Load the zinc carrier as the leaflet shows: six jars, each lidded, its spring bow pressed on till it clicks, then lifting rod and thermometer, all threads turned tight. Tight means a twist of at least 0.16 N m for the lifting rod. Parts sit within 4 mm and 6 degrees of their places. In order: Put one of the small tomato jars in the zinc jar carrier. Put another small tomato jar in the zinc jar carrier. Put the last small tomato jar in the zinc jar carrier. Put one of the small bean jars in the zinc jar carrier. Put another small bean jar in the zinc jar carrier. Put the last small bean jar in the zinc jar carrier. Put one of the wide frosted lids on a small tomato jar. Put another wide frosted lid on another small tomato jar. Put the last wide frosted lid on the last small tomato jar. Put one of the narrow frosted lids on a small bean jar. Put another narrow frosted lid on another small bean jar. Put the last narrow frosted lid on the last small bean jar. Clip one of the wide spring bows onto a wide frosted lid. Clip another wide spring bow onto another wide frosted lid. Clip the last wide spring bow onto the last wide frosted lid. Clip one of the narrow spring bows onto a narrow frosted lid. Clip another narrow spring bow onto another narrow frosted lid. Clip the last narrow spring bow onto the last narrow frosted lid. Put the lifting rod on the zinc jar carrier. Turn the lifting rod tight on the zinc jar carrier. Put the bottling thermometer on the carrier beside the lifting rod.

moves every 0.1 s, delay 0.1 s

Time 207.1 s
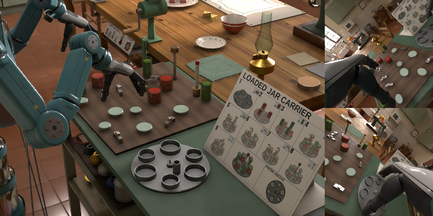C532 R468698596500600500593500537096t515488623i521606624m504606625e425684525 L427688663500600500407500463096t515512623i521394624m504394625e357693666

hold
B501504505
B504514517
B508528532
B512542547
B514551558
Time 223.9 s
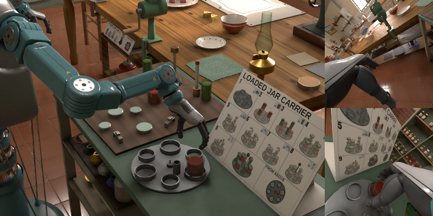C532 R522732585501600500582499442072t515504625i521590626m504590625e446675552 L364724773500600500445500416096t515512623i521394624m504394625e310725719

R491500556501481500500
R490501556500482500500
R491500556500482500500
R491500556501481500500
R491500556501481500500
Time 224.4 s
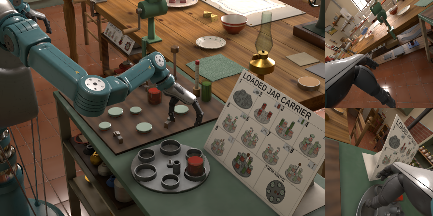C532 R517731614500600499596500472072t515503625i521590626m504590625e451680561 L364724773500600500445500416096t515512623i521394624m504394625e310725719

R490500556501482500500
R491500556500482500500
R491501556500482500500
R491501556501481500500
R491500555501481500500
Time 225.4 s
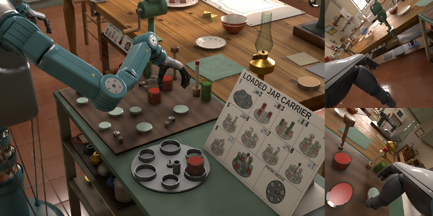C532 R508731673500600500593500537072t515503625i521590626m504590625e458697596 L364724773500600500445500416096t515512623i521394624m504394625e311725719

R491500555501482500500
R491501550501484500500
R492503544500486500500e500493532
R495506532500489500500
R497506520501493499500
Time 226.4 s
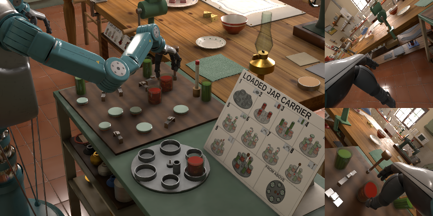C532 R502734705500600500573500569072t515503625i521590626m504590625e458695621 L364724773500600500445500416096t515512623i521394624m504394625e310725719

hold
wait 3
R500510499
R500520499t500502500i500498500m500497500
R500523500t500504500i500496500m500496500
R500519500
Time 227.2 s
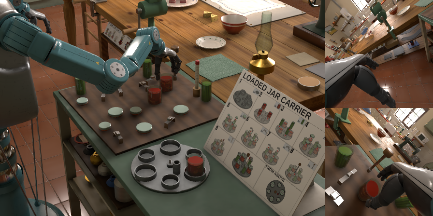C532 R502739705500600500573500568070t515504625i521589626m504589625e457697621 L364724773500600500445500416096t515512623i521394624m504394625e310725719

R500511500t500504500
Rt500516499i500490500m500494499
Rt500502500i500499500m500499500
R500500500t500512499i500491499m500494499
Rt502525495i499483497m500490498
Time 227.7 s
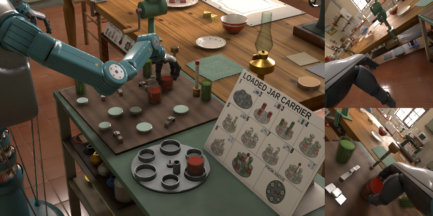C532 R502743705500600500573500568055t515513625i521583626m504584625e456698621 L364724773500600500445500416096t515512623i521394624m504394625e310725719

Rt504544486i499470493m501482496
Rt504544485i499469493
R500498500t504545483i499467491m501482496
R500489500t504544484
R500476500t504540486i499471493m500484497
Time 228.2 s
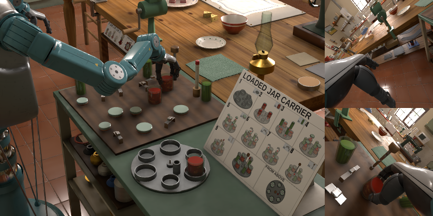C532 R502743705500600500573500568048t515517624i522580625m504579625e456698621 L364724773500600500445500416096t515512623i521394624m504394625e310725719

R501462499t503534490i499475495m500487497
R501455493500497500500t502527493i499480497m501489498
R501463476500491500500t501520496i498485498m501492499
R501476458500485500500t501516497i498488498m501494499
R502491447500481500500t501514498i499489499
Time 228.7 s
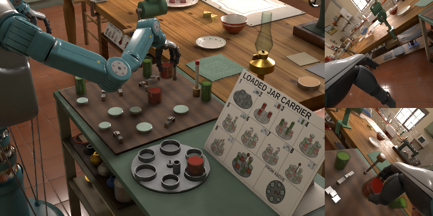C532 R503726701500600500569500572049t515516624i522580625m504579625e460693616 L364724773500600500445500416096t515512623i521394624m504394625e310725719

R502498445500480500500t501515498i499488499
R502502444500479501500t501523496i499484498m500492499
R502503444500479501500t503533492i499478496m500489498
R503504444500480501500t503536490i499477495m501488497
R502505445500480500500t503536490i499476495m501487497
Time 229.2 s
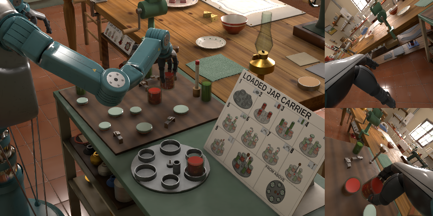C532 R504724673500600500540500592049t515515624i521580626m504578625e461689588 L364724773500600500445500416096t515512623i521394624m504394625e310725719

R502505445500480500500t503534491i499477495m501488497
R502504444500480501500t502532492i499478496
R503504444500480501500t502529493i498480496m501489497
R503504444499480500500t502526495i498482497m501490498
R502505444499480500500t502523495i498484497m500491498
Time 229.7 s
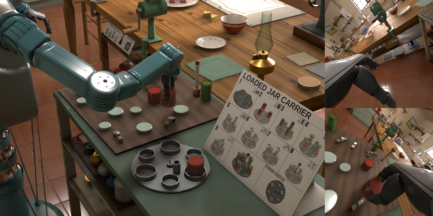C532 R504726644500600501505499600049t515515624i522579626m504578625e457680569 L364724773500600500445500416096t515512623i521394624m504394625e310725719

R502505444499480501500t502522496i499485498m500492498
R502506444500480501500t501521496e498487490
R502507446500480500500t501523496m501492498
R501509449499481500500t501526495i499483497m501491498
R501512456499484500500t502528494i499481497m501490498
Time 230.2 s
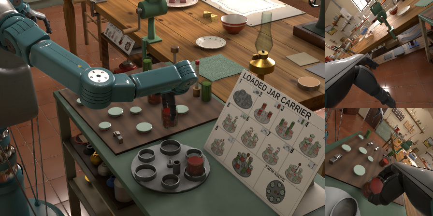C532 R506729616500600501469499595049t516515624i521580626m503578625e454673561 L364724773500600500445500416096t515512623i521394624m504394625e310725719

R501515469499489501500t502530493
R500515481499494501500i499481496
R500510492499497500500t502529493
Rt502528494
R500500500499500500500
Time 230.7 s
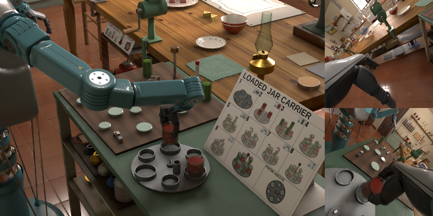C532 R506735602500600501453499588049t515515624i522579625m504578625e455676563 L364724773500600500445500416096t515512623i521394624m504394625e310725719

hold
Rt502527494i499483497
R500503500t501526495m501491498
R500508500t501525495
R500512500i499484498
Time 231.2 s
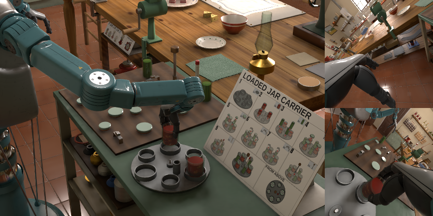C532 R506736602500600500453500588049t515514625i522579625m504578625e455676563 L364724773500600500445500416096t515512623i521394624m504394625e310725719

R500513501
R500512500
R500511500
R500508500t501513498i499492499m500495499
Rt500501500i500500499m500499500
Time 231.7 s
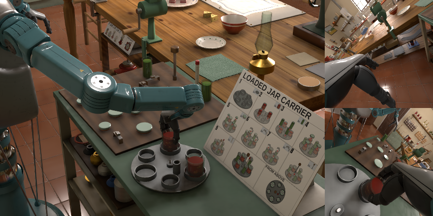C532 R506743602500600500453500588049t515514625i522579626m504578625e455680565 L364724773500600500445500416096t515512623i521394624m504394625e310725719

R500501500t500499500i500501500m500501500
Rt500499500i500501500m500502500
Rt500498500i500502500m500502500
Rt500498500i500502500m500503500
R500495500t500493500i500507500m500506500
R500484500t500493500i499507500m500508500
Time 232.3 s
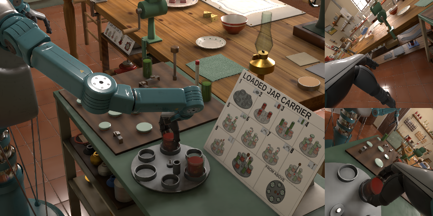C532 R506743602500600500453500588057t516511625i522583626m504581626e455680565 L364724773500600500445500416096t515512623i521394624m504394625e310725719

R498476508i499504500
R495474523t500498500
R493479538t500498500i500502500m500503500
R491486548
R490493554
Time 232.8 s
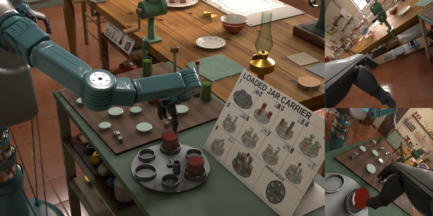C532 R504732613500600500453500588071t515504625i521589626m504590626e455677564 L364724773500600500445500416096t515512623i521394624m504394625e310725719

R489497555
R489499556
R489500556
R490500556e508512531
R490500555
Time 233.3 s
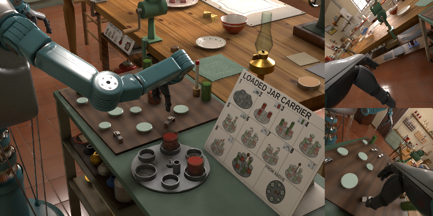C532 R498731642500600500453500588072t515503625i521590626m504590626e459684576 L364724773500600500445500416096t515512623i521394624m504394625e310725719

R490500555
R489501555
R490502552
R491503547
R493504538
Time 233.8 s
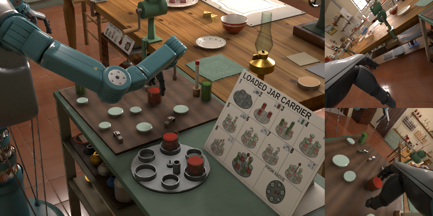C532 R493732670499600500453500588072t515503625i521590626m504590626e462689595 L364724773500600500445500416096t515512623i521394624m504394625e310725719

R495506526
R497505515
R498503506
hold
hold
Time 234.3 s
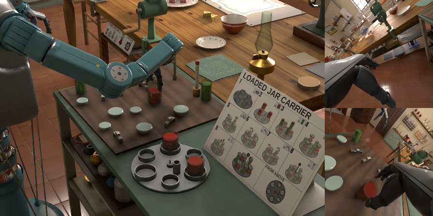C532 R491734680500600500453500588072t515503625i521590626m504590626e462691605 L364724773500600500445500416096t515512623i521394624m504394625e310725719

hold
R501510499
R501520499t500502500i500498500m500497500
R500523500t500504500i500496500m500495500
R500518500
R500511500t500505500i500497500m500498500
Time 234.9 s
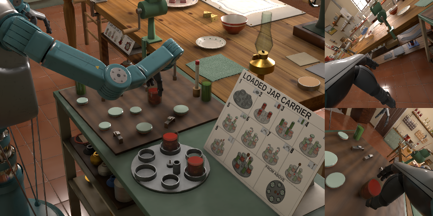C532 R491740679500600500453500588069t516505625i521589626m504588626e461693606 L364724773500600500445500416096t515512623i521394624m504394625e310725719

Rt500517499i499490500m501495499
Rt500503500i500498500m500498500
Rm500498500
Rt500497500i500501500m500495500
hold
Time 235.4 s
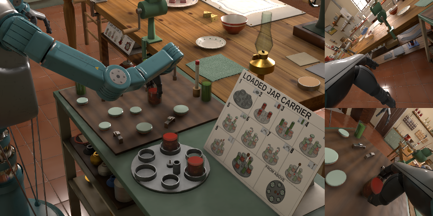C532 R491743679500600500453500588056t515512625i521584626m504584625e460694606 L364724773500600500445500416096t515512623i521394624m504394625e310725719

Ri500501500m500495500
Rt501517498i500489499m500496499
Rt502536491i500477496m500490497
R500499499t504547483i499469492m500485495
R499492494500498500500t504545484
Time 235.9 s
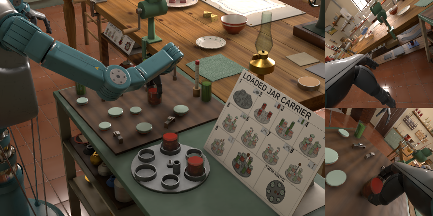C532 R491743679500600500453500588049t515516624i521581625m504579625e460694606 L364724773500600500445500416096t515512623i521394624m504394625e310725719

R499485485500497500500t505546483i499467491m501481495
R499483470500494500500t504542485i500470492m501482495
R498486457500491500500t503537489i500474495m501485497
R498490448500489500500t502530492i499479496m501489498
R497494444500489500500t501523496i498485498m501492499
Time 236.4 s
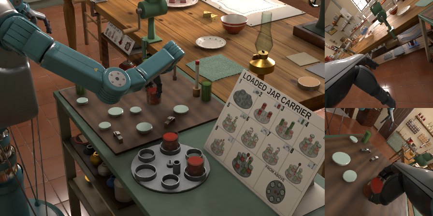C532 R491737668500600500446500584048t515516624i522580625m504578625e461692596 L364724773500600500445500416096t515512623i521394624m504394625e310725719

R497496442500488501500t501516497i499488499m500493499
R497497441499488501500t501513498i499491499m500494499e495483461
R498498442499488500500t501512498i499492499
R498498442500488500500t501518497i499488498m501492498
R497498442500488501500t502528494i499482497m501489497
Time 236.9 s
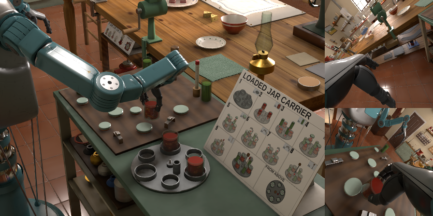C532 R489735638501600500429501571050t515515624i521580625m504579625e458685575 L364724773500600500445500416096t515512623i521394624m504394625e310725719

R497497442499488501500t503537489i499476495m501486496
R498497442499488500500t503538489
R498497442500489500500i500476495m500486497
R497498442499489500500t503536489
R497498442499488500500t503534491i499478496m500487497
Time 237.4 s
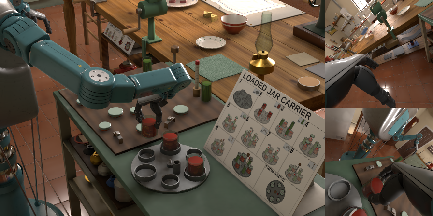C532 R488734608500600501416500554049t515515624i521580625m504578625e454672560 L364724773500600500445500416096t515512623i521394624m504394625e310725719

R497497442499488500500t502529493i499481497m501488497
R498498443500488500500t502525495i499484498m501490498
R498499448500489500500t502522496i499486498m501492498
R498501454500490501500t501520496i499487498
R498504465499493500500t501519497i499488498
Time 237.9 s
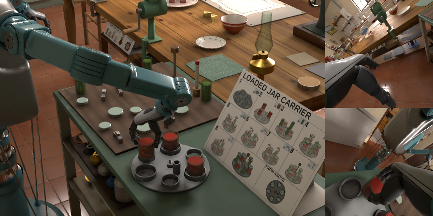C532 R487734579500600501407500536049t516515624i521580625m504578625e453652555 L364724773500600500445500416096t515512623i521394624m504394625e310725719

R498506477499495500500t501521496i500487498
R499504489t502527494i500483497m500490497
Rt502532492i499481496m500488497
Rt502534491i499479496
hold
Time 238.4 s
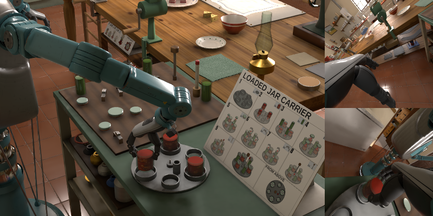C532 R486736568500600500404500529049t516515624i521579625m504578625e453651555 L364724773500600500445500416096t515512623i521394624m504394625e310725719

hold
R500505501t502532492i499481496
R500511501t502530493i499482497m501489497
R500514501t502527494i499483498m501490498
R500513501t502526495i500484498
R500512500t502525495i500485498m500491498
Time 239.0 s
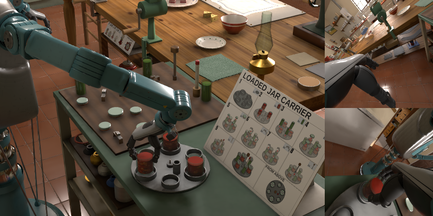C532 R486740568500600500404500529049t516515624i521580625m504578625e452657555 L364724773500600500445500416096t515512623i521394624m504394625e310725719

R500510500t501518497i500489498m500493498
Rt500506500i499496500m500498500
R501501500t500499500i499500500m500501500
Rt500499500i500501500m500501500
R500501500t500499500i500502500m500502500
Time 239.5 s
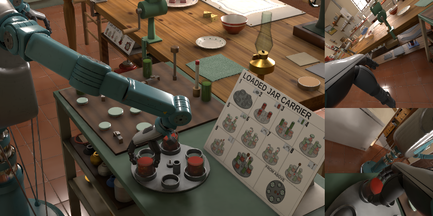C532 R486743568500600500404500529052t515513625i521581626m504579626e452661555 L364724773500600500445500416096t515512623i521394624m504394625e310725719

Rt500498500i500502500m500502500
Rt500496500i500504500m500504500
Ri500503500m500503500
R500498500t500496500i500503500m500503500
R500489501t500495500i500504500m500506500
R499480503i500503500
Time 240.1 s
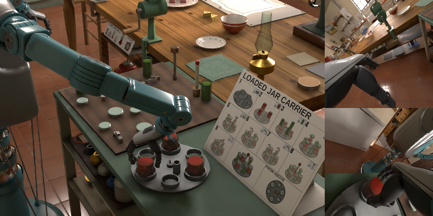C532 R486743568500600500404500529062t515508625i521586626m504584625e452660555 L364724773500600500445500416096t515512623i521394624m504394625e310725719

R497474516
R494475532t500503500i500498500m501496500
R491481545t500504500i500496500
R490488552t500504500m500496500
R489494556t500503500
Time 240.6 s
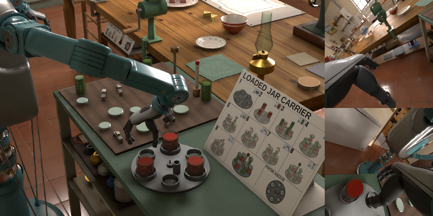C532 R483732583500600499404501529062t516508625i521586626m504584626e453648556 L364724773500600500445500416096t515512623i521394624m504394625e310725719

R488498556501500501500t500515499i500491500m500495499e499550500
R489499555t500502500i500498500m500498500
R490498556t499498500i500501500m500501500
R490497556
R488498556i500502500
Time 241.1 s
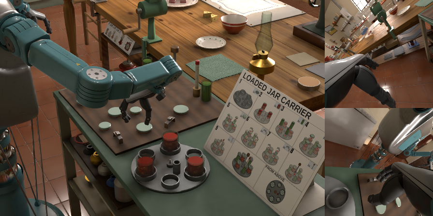C532 R478730612500600500404500528055t515512625i521582626m504583625e453671559 L364724772500600500445500416096t515512623i521394624m504394625e311725719

R486498556t500499500
R484498555e510520533
R480498553e510513531
R476498551e507513531
R471498549
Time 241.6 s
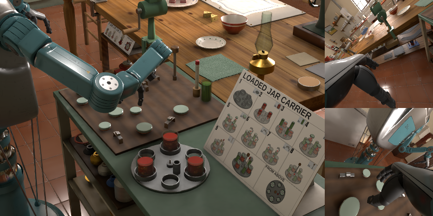C532 R469729640500600500404500529058t515511625i521583626m504584625e458685576 L364724773500600500445500416096t515512623i521394624m504394625e310725719

R468497546
R464498543
R461498541
R460498540
R459497540
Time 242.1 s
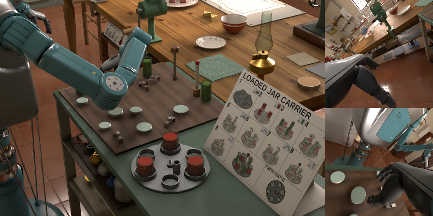C532 R451728663500600500404500529058t515511625i521583626m504584625e459694592 L364724773500600500445500416096t515512623i521394624m504394625e310725719

R459497540
R460498540500500500500
R460499540
R460498539
R463499536
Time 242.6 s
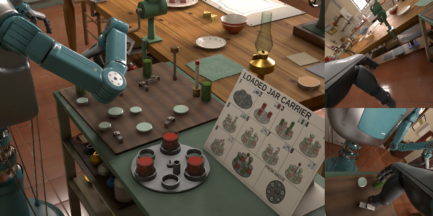C532 R428726686500600499404500529058t515511625i521583626m504584625e454701617 L364724773500600500445500416096t515512623i521394624m504394625e310725719

R468501531
R476504523
R485506515
R493504507
R498502503
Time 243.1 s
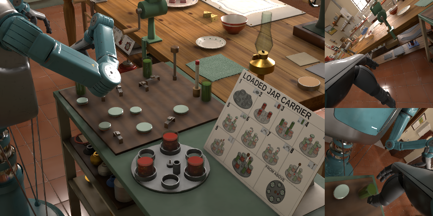C532 R417728697500600499404500529058t515511625i521583626m504584625e450702627 L364724773500600500445500416096t515512623i521394624m504394625e310725719

hold
R500500500
hold
R500505499
R500515499
R500521499t500504500i500495500m500495500
R500521500t501512499i500493499m500496499
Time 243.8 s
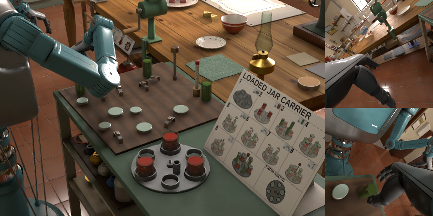C532 R417731697500600500404500529058t515511625i521583626m504584625e449703627 L364724773500600500445500416096t515512623i521394624m504394625e310725719

R500515500t500501500i500499500m500498500
R500507500t500506500i500496500m500497500
Rt500497500i500501500m500499500
Rm500499500
Rt500503500i500496500m500496500
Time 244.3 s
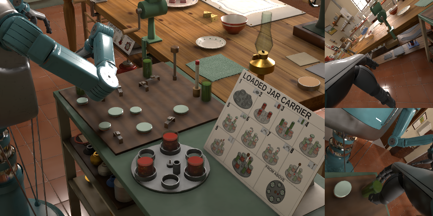C532 R417737697500600500404500529048t515516624i521578625m504579625e448705626 L364724773500600500445500416096t515512623i521394624m504394625e310725719

hold
Ri500495500m500495500
Rt500504500i500495500m500495500
Rt500501500i500499500m500501500
Rt501517496i500489498m500496499
Rt503531490i499480494m500492497
